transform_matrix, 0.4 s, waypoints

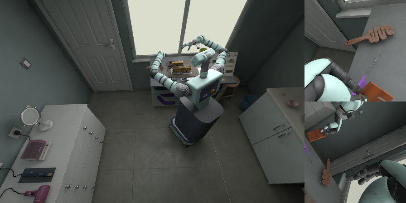R 589 -259 1065, 38 12 -92, 49 82 30, 72, tips 13 -3 105, 17 81 105, 4 82 105. L 623 81 941, -26 -29 -92, -85 -38 36, 0, tips 13 -31 104, 14 -44 106, 5 -38 53. Base. Camera -398 812 1996, 49 -28 -82, -54 -84 -4
right matrix: -0.789 0.486 0.376 0.589 0.561 0.820 0.116 -0.259 -0.251 0.303 -0.919 1.065; gripper: 0.072; thumb: 0.013 -0.003 0.105; index: 0.017 0.081 0.105; middle: 0.004 0.082 0.105
left matrix: 0.452 -0.852 -0.264 0.623 -0.880 -0.376 -0.292 0.081 0.149 0.364 -0.919 0.941; gripper: 0.000; thumb: 0.013 -0.031 0.104; index: 0.014 -0.044 0.106; middle: 0.005 -0.038 0.053
base: 0.000 0.000 0.000

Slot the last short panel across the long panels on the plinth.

right matrix: -0.789 0.486 0.376 0.589 0.561 0.819 0.117 -0.260 -0.251 0.303 -0.919 1.065; index: 0.017 0.082 0.105; middle: 0.004 0.081 0.105
left matrix: 0.790 -0.582 -0.193 0.579 -0.613 -0.752 -0.244 0.006 -0.003 0.311 -0.950 0.973; thumb: 0.014 -0.039 0.102; index: 0.016 -0.035 0.102
